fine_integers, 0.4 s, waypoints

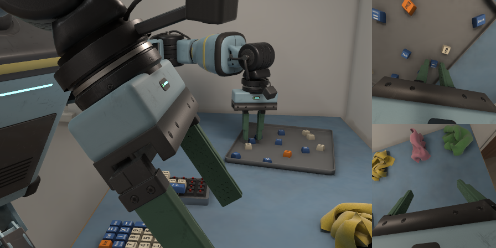R 690 -207 209, 52 22 -83, 39 -92 1, 110. L 417 529 27, 0 0 -100, -82 -57 0, 25. Base. Camera 805 -443 363, -50 82 -28, 85 52 1
69030,-20727,20944,-28403,-5773,-8801,11000,41725,52898,2720,-27812,14605,-33,2500,0,0,0

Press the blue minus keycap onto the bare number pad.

69043,-20740,20973,-28405,-5774,-8801,11000,41703,52928,1811,-27854,14507,-25,2500,-24,-3,1
